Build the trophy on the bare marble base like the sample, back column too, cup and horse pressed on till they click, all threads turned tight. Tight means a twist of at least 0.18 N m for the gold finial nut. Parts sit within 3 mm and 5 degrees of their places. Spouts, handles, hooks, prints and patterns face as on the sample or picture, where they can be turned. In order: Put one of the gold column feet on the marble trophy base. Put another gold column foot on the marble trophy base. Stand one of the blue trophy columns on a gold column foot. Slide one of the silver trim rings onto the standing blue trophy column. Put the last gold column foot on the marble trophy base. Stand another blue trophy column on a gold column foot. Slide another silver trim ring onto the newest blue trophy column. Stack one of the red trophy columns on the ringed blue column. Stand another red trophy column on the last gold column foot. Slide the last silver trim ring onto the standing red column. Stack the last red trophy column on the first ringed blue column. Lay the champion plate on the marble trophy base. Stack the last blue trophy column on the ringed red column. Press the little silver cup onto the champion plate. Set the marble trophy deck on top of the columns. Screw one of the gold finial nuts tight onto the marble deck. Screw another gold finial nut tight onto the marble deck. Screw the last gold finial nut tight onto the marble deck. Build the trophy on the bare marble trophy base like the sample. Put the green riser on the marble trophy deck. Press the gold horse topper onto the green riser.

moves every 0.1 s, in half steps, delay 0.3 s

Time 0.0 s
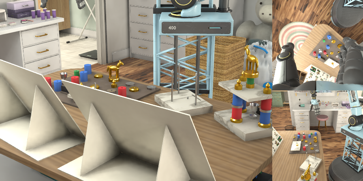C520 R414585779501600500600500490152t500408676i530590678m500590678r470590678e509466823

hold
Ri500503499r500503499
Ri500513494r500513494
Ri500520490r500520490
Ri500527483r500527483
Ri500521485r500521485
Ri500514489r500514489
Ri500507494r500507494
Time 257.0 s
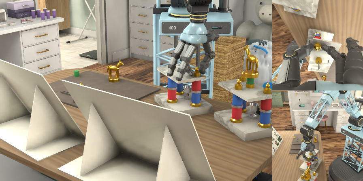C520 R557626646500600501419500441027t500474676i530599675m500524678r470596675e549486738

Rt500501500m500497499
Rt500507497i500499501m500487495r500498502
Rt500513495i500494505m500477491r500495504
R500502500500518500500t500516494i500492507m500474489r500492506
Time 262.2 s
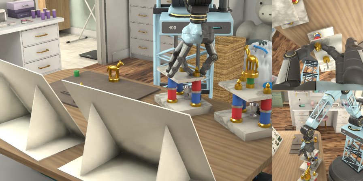C520 R557626646500600500400500492023t500477675i530601675m500523678r470599674e555486738

Rt500499500m500503500
R500494500
R500484500
R497466500t500499500i500508495m500499500r500507496
R491444505i500511492m500499500r500513491
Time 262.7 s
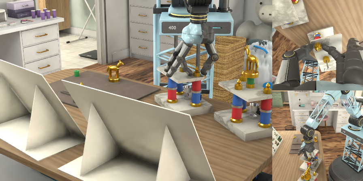C520 R557627646500600500400500492029t500473675i530605672m500526678r470605672e555486738

R475434514t500497501i500508494m500500501r500513490
R449442526500498500500i500509493r500511492
R424462540502496499500i500510492m500501500r500508493
R408482547502496499500
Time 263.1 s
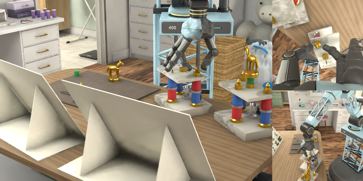C520 R556620646500600500400500492030t500473675i530611668m500527678r470611668e555483741

R403496550500496500500i500505495r500503497
R402510552501496502500e456488528
R402520552501496502500
R403528550
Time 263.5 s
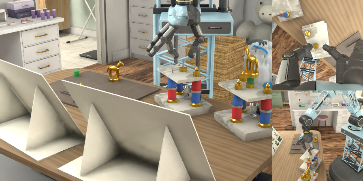C520 R542611653500600500401500490033t500471676i530622659m500527678r470623658e549477749

R408532549500496500500
R408532549500496500500
R405534552500496500500
R405534549501496502500
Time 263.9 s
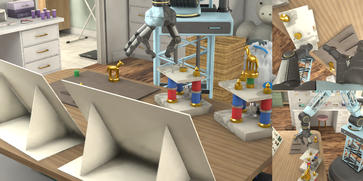C520 R522615663500600500401500487034t500471676i530624657m500528678r470624657e541475754

R406534551501496502500
R405532549500496500500
R406532551500496500500
R406534551
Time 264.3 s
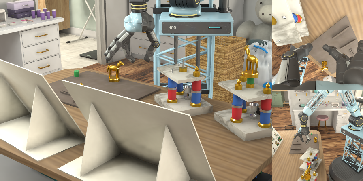C520 R502622673500600500401500484034t500471676i530624657m500528678r470624657e532476756

R408534549500496503500e444516509
R405532549500496503500e442518513
R406532551500496500500e443520510
R406534551500496500500e444522509
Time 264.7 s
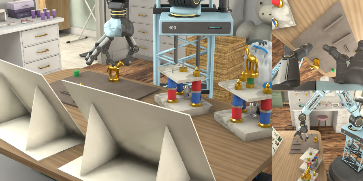C520 R482629683501600501402501481034t500471676i530624657m500528678r470624657e522479757

R405532549500496500500
R406532551501496502500
R415532546500496503500
R433534535
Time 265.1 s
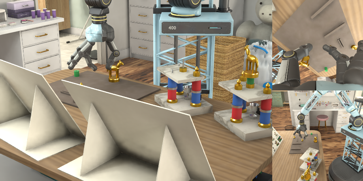C520 R463636693501600501402501478034t500471676i530624657m500528678r470624657e509483759

R453532525
R477530513500500500500
R493522504
hold
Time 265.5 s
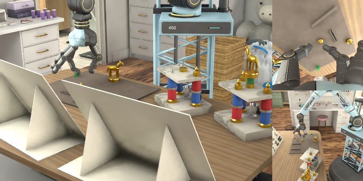C520 R445643702500600500403500475034t500471676i530624657m500528678r470624657e499488761

R500502500
hold
hold
hold
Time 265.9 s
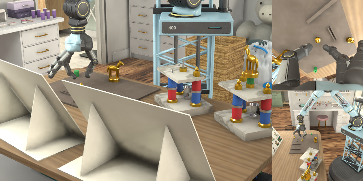C520 R442647703501600501403501475034t500471676i530624657m500528678r470624657e495491760

R500508497
R502518496
R502534496500498500500
R502544496
R502546499
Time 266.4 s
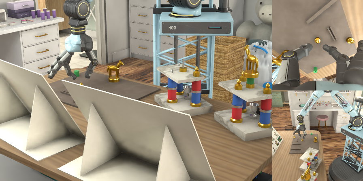C520 R442648703500600500403500475034t500471676i530624657m500528678r470624657e495492760

R500538497t500502500m500499500
R501526502t500505500m500495500
R500516500
R500508500t500505500m500495500
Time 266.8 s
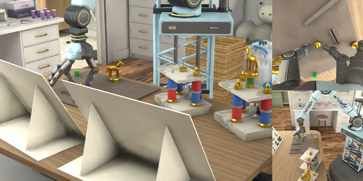C520 R442657702500600501403501474034t500471676i530624657m500528678r470624657e492496756

R500504500t500505500m500495500
Rt500505500m500495500
Rt500503499i500500501m500496499r500500501
Rt500508497i500496503m500488495r500497503
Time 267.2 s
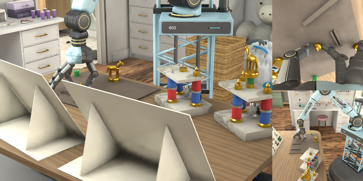C520 R442660702500600500403500474024t500476676i530624657m500523678r470624657e491499755

R500500500t500513495i500493506m500480492r500493506
R500492500t500514494i500493506m500479491r500493506
R500480500t500515495i500492506m500479492r500492506
R501466502t500514495i500492506r500492506
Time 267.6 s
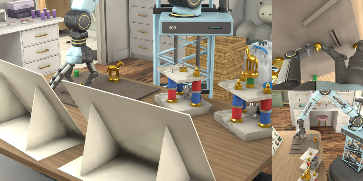C520 R442660703500600500403501474020t500477676i530622659m500521678r470623658e491499755

R500458500i500492505r500492506
R500462500i500492505m500478491r500492505
R502474499i500492505r500492505
R502486499i500492505r500492505
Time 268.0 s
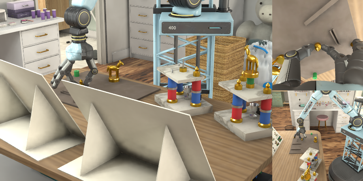C520 R442655703500600500403500474019t500478675i530613666m500521678r470613666e492496756

Ri500492505r500492505e497498505
Ri500491504
hold
R500498500i500495502
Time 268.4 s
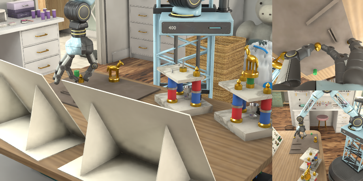C520 R442651702500600500403500474019t500478675i530603672m500521678r470604672e494493758

R500488500
R506476498500502500500
R523464487500504500500
R545456476500508500500
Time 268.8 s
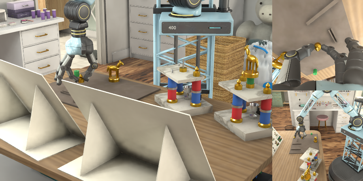C520 R442650702500600500403500474019t500478675i530595676m500521678r470599675e494493759

R569458463500510500500
R585464457500512500500
R592468451502514499500
R592468451502516499500
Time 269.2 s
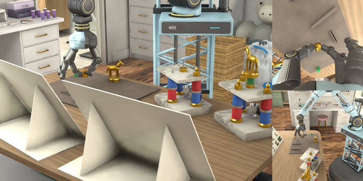C520 R448643699500600500402500479019t500478675i530594676m500521678r470599675e499489759

R592468451502516499500
R592468451500514500500
R592468451500514500500e553484491
R591468452502514499500e550486493
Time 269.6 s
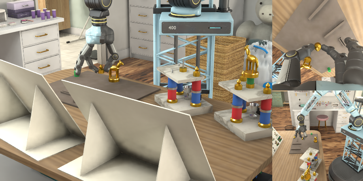C520 R467636690500600501401500489019t500478675i530594676m500521678r470599675e512483756

R590468450502514499500e550488490
R592468451502514499500e552490489
R594468449500516500500
R592468451500516500500
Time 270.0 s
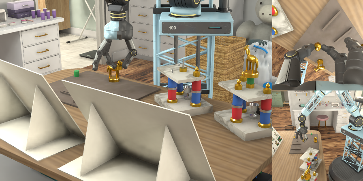C520 R486629680500600501400500499019t500478675i530594676m500521678r470599675e524480754

R592468451500514500500
R592470451500514497500
R591468452500514497500
R589470453502514499500
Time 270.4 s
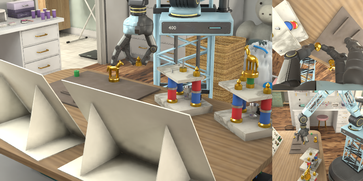C520 R506623670500600502401500511019t500478675i530594676m500521678r470599675e535478752

R584474456500514500500
R575484461500512500500
R551506471499508498500
R534528481
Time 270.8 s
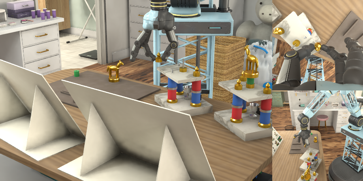C520 R525616660500600502402500521019t500478675i530594676m500521678r470599675e545477750

R516534491500502500500
R506526498500502500500
R498514501
hold
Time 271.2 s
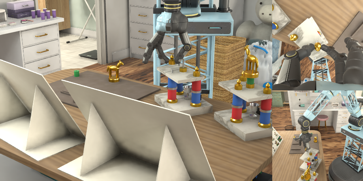C520 R535619655501600502403500526019t500478675i530594676m500521678r470599675e551479746

hold
R501498502
hold
R500500500
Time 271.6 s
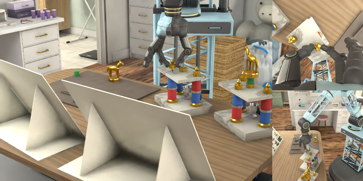C520 R535621655501600502404500527019t500478675i530594676m500521678r470599675e551481744

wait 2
R500508503
R498516504
R500520503
R500516500
R500508500
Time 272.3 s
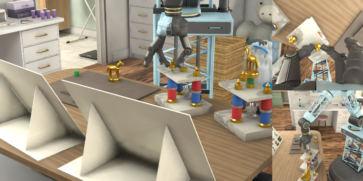C520 R535622655501600502404500527019t500478675i530594676m500521678r470599675e551481744

hold
hold
R500502500e493502498
R500504500t500512495m500480492e493502498
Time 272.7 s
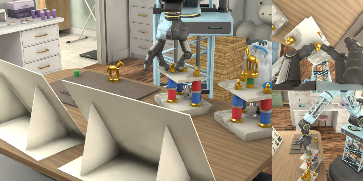C520 R535625655501600502404500527019t500478675i530594676m500521678r470599675e551482743

R500504500498500501500t500512496m500481493
R501500502497506503500
R501500502497540500500t500511496m500482493
R500500500499578498500
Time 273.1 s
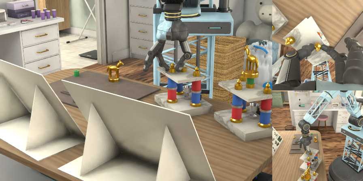C520 R535626655501600502404500527019t500478675i530594676m500521678r470599675e550482743

R500500500500598500500
R501500502500602500500
R501500502500602500500
R500500500500596500500t500508497m500487495
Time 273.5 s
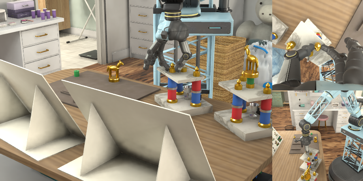C520 R535626656501600501414500552019t500478675i530594676m500521678r470599675e553482743

R500500500501564502500t500503499m500496499e523504496
R501500502500530500500t500499500m500501500
R500500500500508500500
R500500500500494500500m500501500
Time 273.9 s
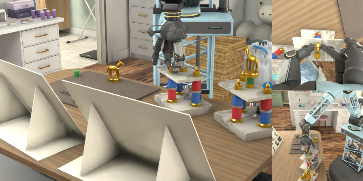C520 R535626656500600501470500595020t500478675i530594676m500521678r470599675e562483741

R500502500500458500500t500499500
R498500501500422500500t500497500m500502500
R498500501500402500500m500503500
R500500500500398500500t500499500i500530481m500498500r500526482
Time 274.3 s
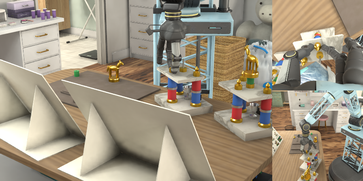C520 R535626656500600501482499598023t500476676i530594676m500523678r470599675e563483741

R500500500500398500500m500495500
R500500500500404500500
R500500500500436500500m500499500
R500500500500470500500t500503499i500501499m500495498r500502498
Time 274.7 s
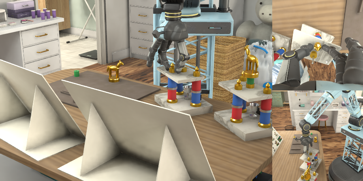C520 R535626656500600501427499569027t500474676i530601673m500524678r470605672e556482742

Rt500507498i500494505m500489496r500498502
R500498500500506500500t500511496i500493506m500483493r500494505
R502498499499542498500i500492506m500483493r500491507
R502498499499578498500t500510497i500492506m500483494r500491507e524500497
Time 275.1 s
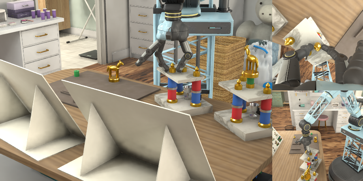C520 R535626656500600501404500528025t500474676i530624658m500522679r470623659e551482743

R502498499500598500500t500510497i500492506r500492506
R502498499500602500500i500492505r500492505
R502498499500604500500i500492505r500495503
R500498500500598500500t500507498i500495503m500487495r500499501
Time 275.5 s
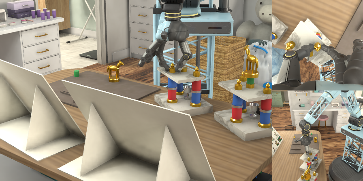C520 R535626656500600501414500551021t500477675i530615665m500520678r470614666e553482743

R500498500500566500500t500502499i500502499m500495498r500503498
R500498500500530500500t500499500i500505497m500501500r500503498
Ri500505497
R500498500500494500500t500499500
